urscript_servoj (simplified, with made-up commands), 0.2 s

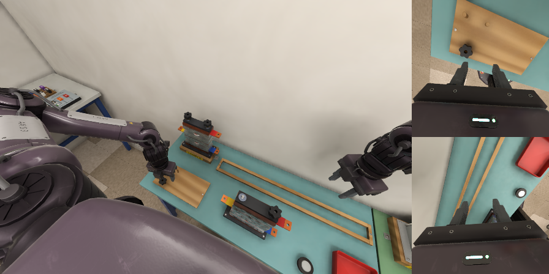R joints 112 42 -127 93 -67 15 19, 518 -259 265, 0 0 -100, -87 -50 0, 52. L joints 85 80 -124 118 -54 -18 -43, 308 347 111, 0 0 -100, 25 -97 0, 52. Torso joints 873. Base. Camera 123 38 779, 56 31 -77, 48 -88 0
right: servoj([1.9537, 0.7364, -2.2173, 1.6294, -1.1690, 0.2575, 0.3336])
right: rq_move(135)
left: servoj([1.4835, 1.3921, -2.1710, 2.0551, -0.9470, -0.3139, -0.7537])
left: rq_move(135)
set_torso([0.873])
set_base([0.000, 0.000, 0.0000])

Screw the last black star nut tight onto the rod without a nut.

right: servoj([1.9535, 0.7359, -2.2174, 1.6281, -1.1689, 0.2578, 0.3331])
left: servoj([1.4344, 1.4302, -2.1795, 1.9641, -0.8702, -0.2788, -0.7610])
